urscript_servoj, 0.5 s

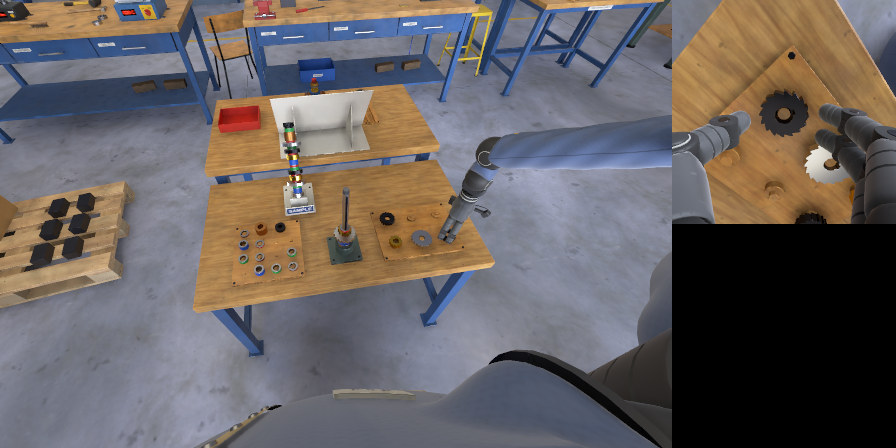R joints 83 61 -120 90 -53 -4 -15, 682 -564 57, 1 1 -100, -69 72 0, 73, tips 0 -48 177, 15 47 178, -15 47 178. Torso joints 894. Base. Head -11 52. Camera 130 -24 932, 60 -11 -79, -18 -98 -1
servoj([1.4472, 1.0647, -2.0959, 1.5669, -0.9245, -0.0627, -0.2642])
rq_move(133)
set_thumb([0.000, -0.048, 0.177])
set_index([0.015, 0.047, 0.178])
set_middle([-0.015, 0.047, 0.178])
set_torso([0.894])
set_base([0.000, 0.000, 0.0000])
set_head([-0.1849, 0.9135])

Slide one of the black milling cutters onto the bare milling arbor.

servoj([1.4026, 1.0456, -2.0933, 1.5326, -0.8851, -0.0668, -0.2749])
rq_move(153)
set_thumb([0.000, -0.041, 0.174])
set_index([0.015, 0.041, 0.175])
set_middle([-0.015, 0.040, 0.175])
set_base([0.000, 0.000, -0.0001])
